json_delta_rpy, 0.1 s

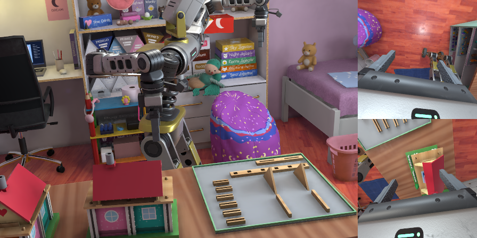R 131 -626 1111, 0 0 -100, 28 -96 0, 110. L 363 420 1151, 0 0 -100, 0 -100 0, 110. Base. Camera 518 -1765 1608, -25 90 -36, 97 24 -6

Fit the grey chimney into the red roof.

{"done": true}
